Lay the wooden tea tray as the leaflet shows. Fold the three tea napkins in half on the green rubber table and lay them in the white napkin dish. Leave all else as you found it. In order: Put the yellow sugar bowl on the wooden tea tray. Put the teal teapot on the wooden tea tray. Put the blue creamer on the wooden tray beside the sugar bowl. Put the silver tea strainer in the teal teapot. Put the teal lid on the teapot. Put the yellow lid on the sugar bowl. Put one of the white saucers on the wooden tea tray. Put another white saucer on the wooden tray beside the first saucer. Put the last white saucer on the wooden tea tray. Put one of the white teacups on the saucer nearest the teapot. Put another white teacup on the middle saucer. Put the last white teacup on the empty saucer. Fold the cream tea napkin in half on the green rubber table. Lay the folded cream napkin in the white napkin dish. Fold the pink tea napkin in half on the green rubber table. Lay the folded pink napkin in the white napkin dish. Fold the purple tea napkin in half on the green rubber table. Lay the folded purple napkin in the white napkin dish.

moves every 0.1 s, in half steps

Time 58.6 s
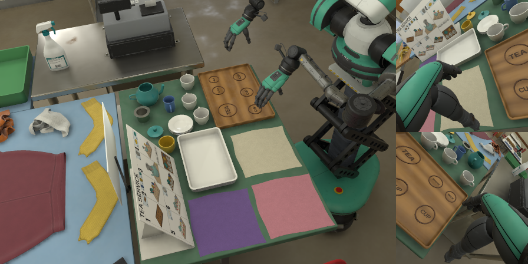C547 R531784660499600501410500456096t515488623i521606624m504606625r487607622l472604602e622696699 L555777551501600501590499543096t515512623i521394624m504394625r487393622l472396602e622741489

hold
L508498490
L518498475
L530496456
L541492439
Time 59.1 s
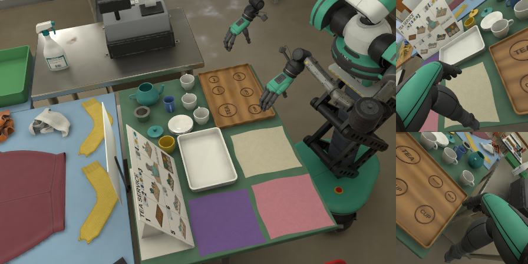C547 R531784660499600501410500456096t515488623i521606624m504606625r487607622l472604602e621696699 L560776545501600501590499543096t515512623i521394624m504394625r487393622l472396602e627742485

L549490431
L551492430e571494444
L551494430e576490448
L549492429e583492453
L549492429e587492459
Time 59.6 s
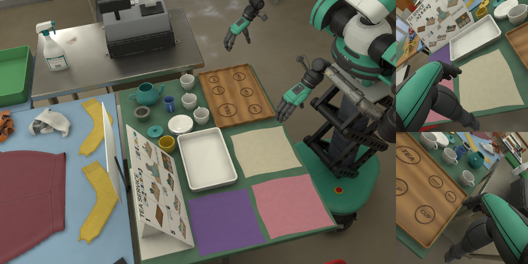C547 R531784660499600501410500456096t515488623i521606624m504606625r487607622l472604602e622696699 L572774527500600501590499543096t515512623i521394624m504394625r487393622l472396602e647740470

L549492429
L551494430
L550492427
L550492427
L551492430498500499500
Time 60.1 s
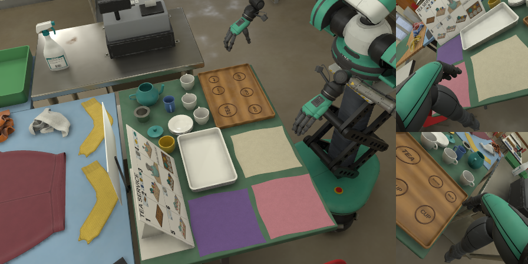C547 R531784660499600501410500456096t515488623i521606624m504606625r487607622l472604602e622696699 L588772505500600501590500543096t515512623i521394624m504394625r487393622l472396602e674737463

L551492432
L549492429
L549492429
L549492429
L550492429
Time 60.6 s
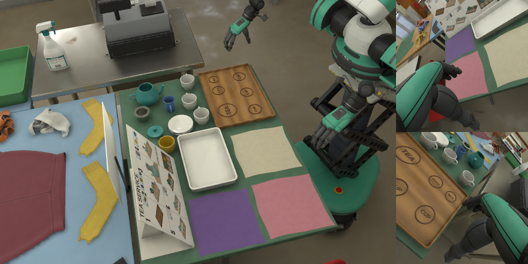C547 R531784660499600501410500456096t515488623i521606624m504606625r487607622l472604602e622696699 L601770486500600500590500543096t515512623i521394624m504394625r487393622l472396602e702731467

L549492429
L544494438
L534494453
L520496471e526500515
hold
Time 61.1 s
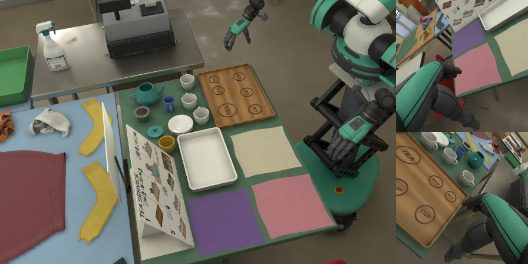C547 R532784660499600501410500456096t515488623i521606624m504606625r487607622l472604602e622696699 L610769473500600500590500543096t515512623i521394624m504394625r487393622l472396602e717726474

hold
hold
hold
E499503
L500500500 E494521
E485551
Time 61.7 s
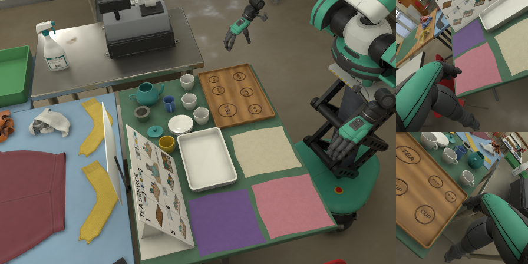C547 R532784660499600501410500456096t515488623i521606624m504606625r487607622l472604602e621696699 L610769473500600500590500543096t515512623i521394624m504394625r487393622l472396602e717727474

E476581
E471596
E472591
E480564
hold
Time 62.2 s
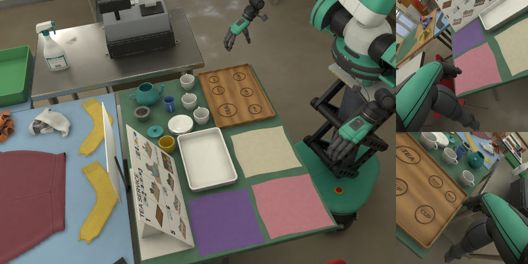C547 R531784660499600501410500456096t515488623i521606624m504606625r487607622l472604602e621696699 L610769473500600500590500543096t515512623i521394624m504394625r487393622l472396602e717727474

hold
hold
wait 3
R500498500
L500498500
R500496500e506506499 Le500508500
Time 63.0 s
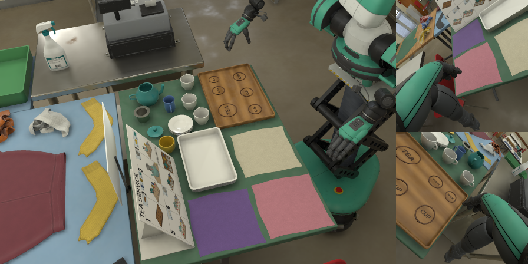C547 R531784660499600501410500456096t515488623i521606624m504606625r487607622l472604602e622696699 L610769473500600500590500543096t515512623i521394624m504394625r487393622l472396602e717727474

Re511514498 L500498500e500516500
Re513520495 L500498500e498524500
Re517526496 Le498528500
Re520532494 Le496534499
R500496500e520536492 L502496500e494538499
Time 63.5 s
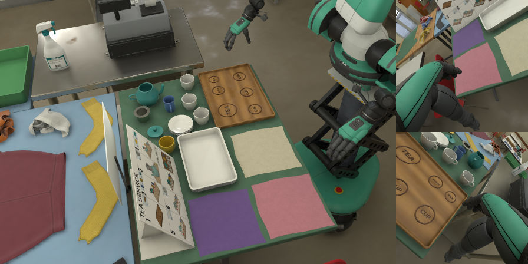C547 R532784660499600501410500456096t515488623i521606624m504606625r487607622l472604602e625702698 L610768473500600500590500543096t515512623i521394624m504394625r487393622l472396602e716733474

R500496500e520540492 Le492542498
Re521542490 Le489544495
Re519542490 Le487546493
Re517544489 Le485546493
R498498500e515540489 L500500500e485542493
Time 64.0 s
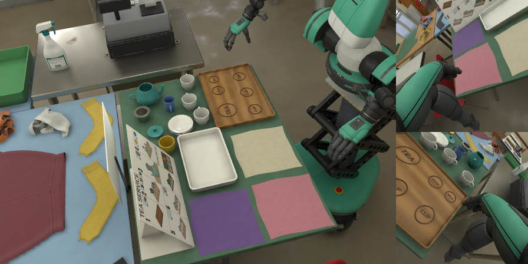C547 R532783660499600501410500456096t515488623i521606624m504606625r487607622l472604602e630713695 L610768473500600500590500543096t515512623i521394624m504394625r487393622l472396602e714745473

Re510538490 L500502500e485538492
Re508532492 Le485532492
R500500500e506524493 L500500500e487526493
Re503518495 Le491518494
R500502500 L500502500
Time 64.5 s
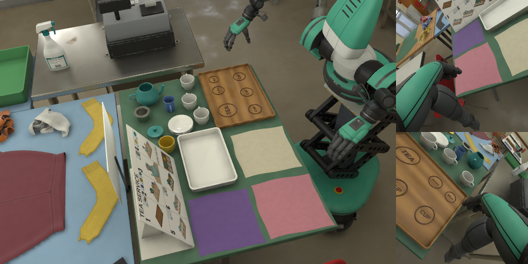C547 R532783660499600501410500456096t515488623i521606624m504606625r487607622l472604602e633721693 L610768473500600500590500543096t515512623i521394624m504394625r487393622l472396602e710753471

L500502500
hold
hold
hold
E500499
R500500500 E499484
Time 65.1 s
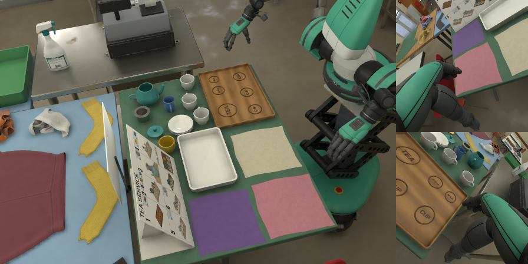C547 R532784660499600501410500456096t515488623i521606624m504606625r487607622l472604602e632721693 L610768473500600500590500543096t515512623i521394624m504394625r487393622l472396602e710754471

E497456
E495424
E494404
E494404
E495425
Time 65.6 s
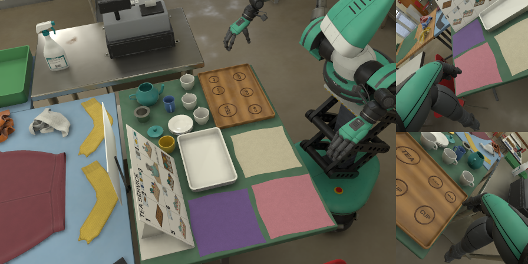C547 R532784660499600501410500456096t515488623i521606624m504606625r487607622l472604602e632721693 L610769473500600500590500543096t515512623i521394624m504394625r487393622l472396602e710754471

hold
hold
hold
hold
hold
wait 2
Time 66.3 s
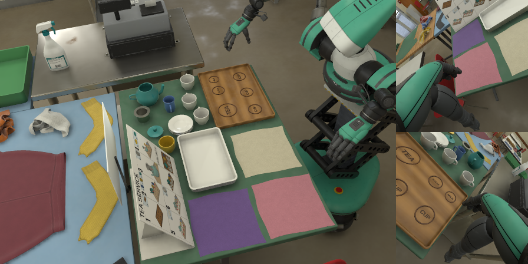C547 R532784660499600501410500456096t515488623i521606624m504606625r487607622l472604602e632721693 L610769473500600500590500543096t515512623i521394624m504394625r487393622l472396602e710754471

B501499500
B506495500
B513490500
B521485500
B528480500
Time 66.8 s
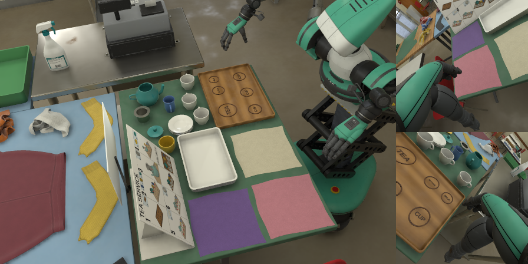C547 R528783661499600501410499456096t515488623i521606624m504606625r487607622l472604602e626721694 L606768474500600500590500543096t515512623i521394624m504394625r487393622l472396602e704754473

B533476500
B537472499
B540470499
B541469500
B542469500
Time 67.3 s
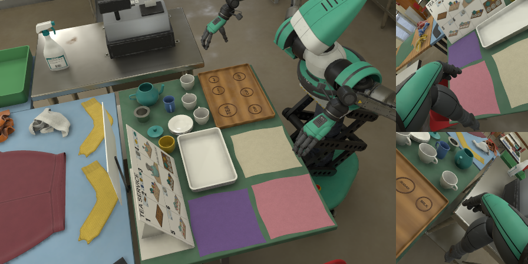C547 R500784667499600501410500456096t515488623i521606624m504606625r487607622l472604602e601721699 L579769479500600500590500543096t515512623i521394624m504394625r487393622l472396602e679754477

B541469500
B539471499
B535474499
B531478500
B525482500
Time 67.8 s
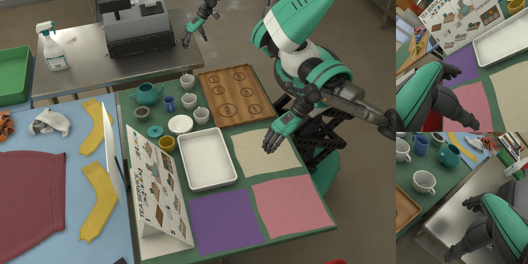C547 R475784672500600501410500457096t515488623i521606624m504606625r487607622l472604602e576721704 L553769484500600500590500543096t515512623i521394624m504394625r487393622l472396602e653754482

B518486500
B511491500
hold
hold
hold
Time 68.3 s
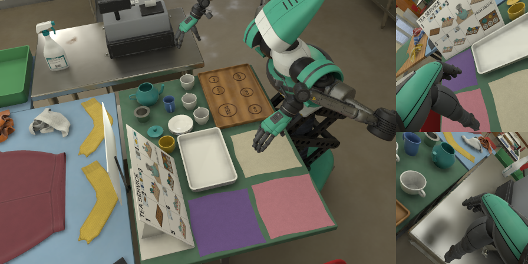C547 R468784673500600501410500457096t515488623i521606624m504606625r487607622l472604602e570721705 L546769486500600500590500543096t515512623i521394624m504394625r487393622l472396602e647754483

hold
hold
hold
hold
hold
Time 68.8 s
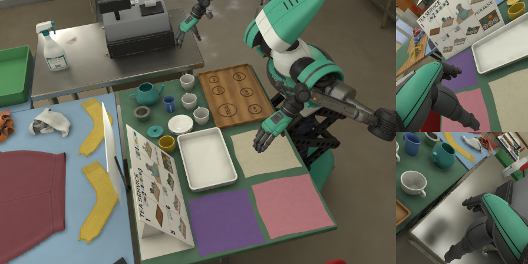C547 R469784673499600501410500457096t515488623i521606624m504606625r487607622l472604602e570721705 L547769486500600500590500543096t515512623i521394624m504394625r487393622l472396602e647754483

hold
Re501524515
R500500500e499546526
Re499554528
Re497554526
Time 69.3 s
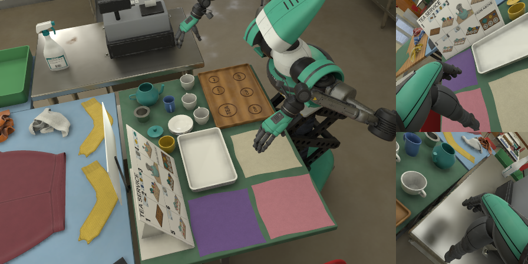C547 R469784673499600501410500457096t515488623i521606624m504606625r487607622l472604602e570729710 L547769486500600500590500543096t515512623i521394624m504394625r487393622l472396602e647753483

Re493556523
Re492556521
Re491556517
R499498494t500504501i500497501m500496500r500496500l500497502e487548514
R497498475500498500500i500495501m500495500r500495500e480526508
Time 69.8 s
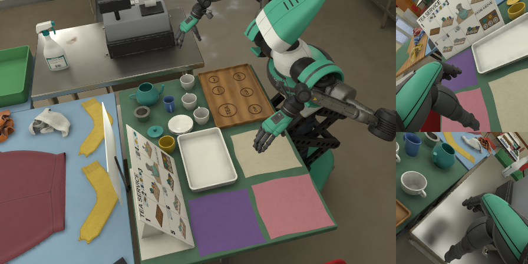C547 R469784673499600500410500457096t515489623i521605624m504606625r487606622l472604602e568744715 L547769486500600500590500543096t515512623i521394624m504394625r487393622l472396602e647754483

R494494456500496500500m500495500r500495500l500497502
R493494433500494498500t500504500i500495500m500495500r500496500l500497502
R489492418500494498500t500508502i500497501m500499500r500497500
R489492412500494500500t500501500i500499500m500499500r500499500l501500500
R489490412500494500500t500501500m500499500r500499500l500499500
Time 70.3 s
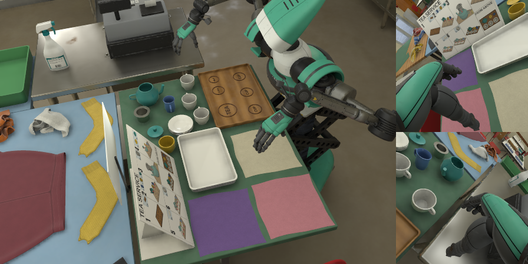C547 R466782654500600501412500453088t515497625i521598626m504600625r488599622l472600605e555744716 L547769485500600500590500543096t515512623i521394624m504394625r487393622l472396602e647753483

R489490412498494500500
R489492412498494500500
R487492412500494500500l500499501
R487490412500494500500l501498501
R489490412500494502500l501498501
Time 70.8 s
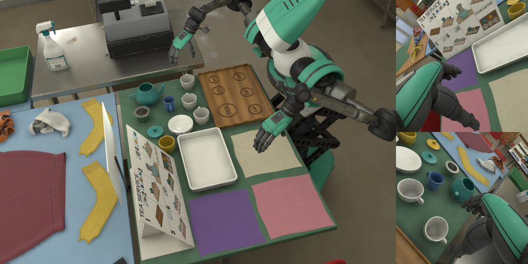C547 R463779630500600501415501448088t515496624i521599625m504599625r488599622l472598606e530752711 L547769486500600500590500543096t515512623i521394624m504394625r487393622l472396602e647753483

R489492412500494502500l500501500
R489494412500494500500
R489496412498494500500e413544426
R489500410498494500500
R489504412500492500500
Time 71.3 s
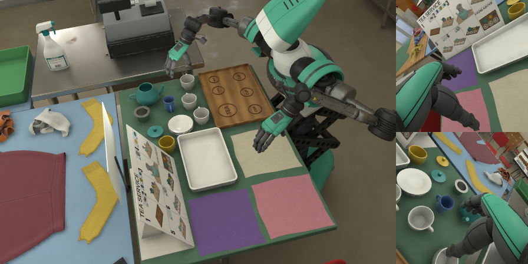C547 R459778606500600500417500444088t515496624i521599625m504599625r488599622l472598606e505766693 L547769486500600500590500543096t515512623i521394624m504394625r487393622l472396602e647753483

R489508412500492500500
R489508412500494502500
R489510412500494502500
R488508414500492502500
R488508414500492502500
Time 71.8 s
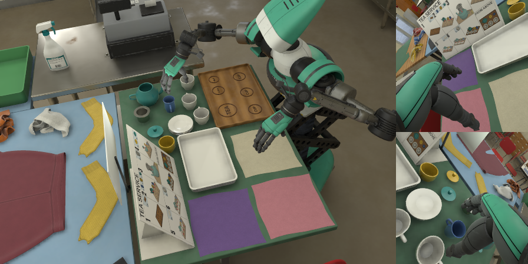C547 R456780582500600501422501438088t515496624i521599625m504599625r488599622l472598606e491771671 L547769485500600500590500543096t515512623i521394624m504394625r487393622l472396602e647753483

R487508412500494502500
R487510412498494500500e480496427
R489508412498494500500
R488508414500494502500
R486508414500492502500
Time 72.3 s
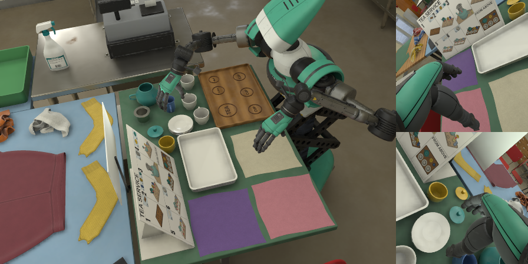C547 R452783558500600501425501433088t515496624i521599625m504599625r488599622l472598606e486771649 L547769486500600500590500543096t515512623i521394624m504394625r487393622l472396602e647753483

R486508414498492502500
R486510414498494502500
R486512416498494502500
R487520422498494502500
R484538434
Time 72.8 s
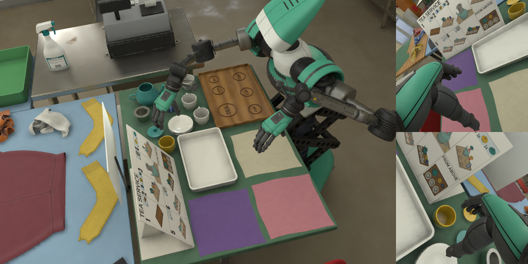C547 R449786535500600501430501429088t515496624i521599625m504599625r488599622l472598606e488769628 L547769485500600500590500543096t515512623i521394624m504394625r487393622l472396602e647753483

R484550446e511502455
R485548460e508498471
R489532475
R494516491
hold
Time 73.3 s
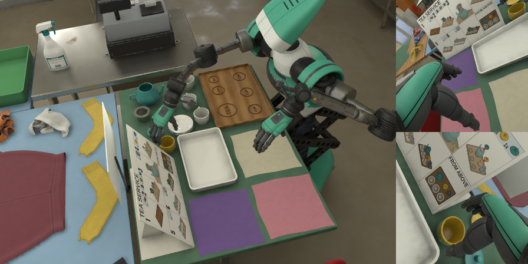C547 R445796525500600500430500428088t515496624i521599625m504599625r488599622l472598606e490769620 L547769485500600500590500543096t515512623i521394624m504394625r487393622l472396602e647753483

R500500502
hold
R500502500
R500504500
R498508502
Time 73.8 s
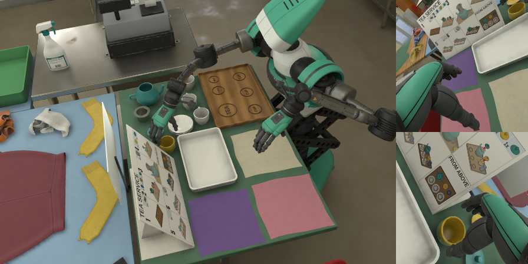C547 R445797525500600500430500428088t515496624i521599625m504599625r488599622l472598606e490769620 L547769485500600500590500543096t515512623i521394624m504394625r487393622l472396602e647753483

R498510502
R498510502
R498510500
R498510500
R500512500
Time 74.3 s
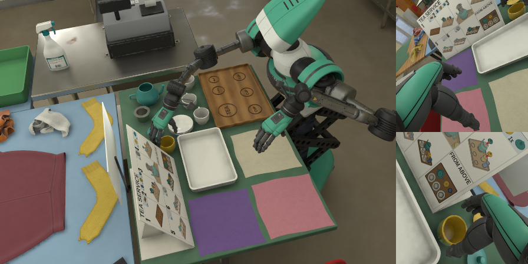C547 R445800525500600500430500428088t515496624i521599625m504599625r488599622l472598606e490771620 L547769485500600500590500543096t515512623i521394624m504394625r487393622l472396602e647753483

R500512502
R498510502500500498500
R498510502
R498510500
R498510502
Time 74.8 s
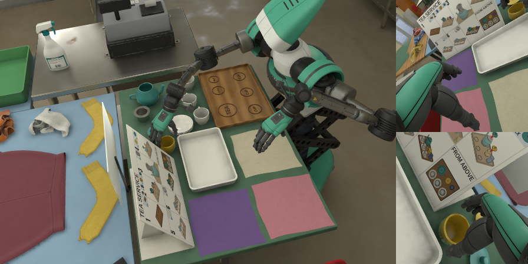C547 R444803525501600500430500428088t515496624i521599625m504599625r488599622l472598606e490772620 L547769485500600500590500543096t515512623i521394624m504394625r487393622l472396602e647753483

R500510502
R500510502
R500510500
R500510500
R500512500
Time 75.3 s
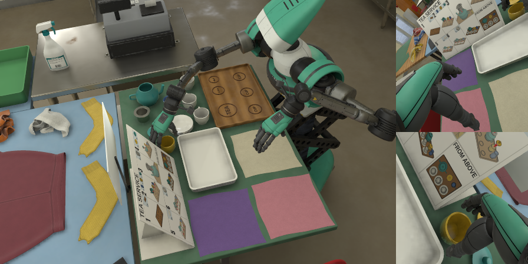C547 R444806525500600500430500428088t515496624i521599625m504599625r488599622l472598606e490774621 L547769485500600500590500543096t515512623i521394624m504394625r487393622l472396602e647753483

R500510500
R500510500
R502510500
R502510500
R500508500
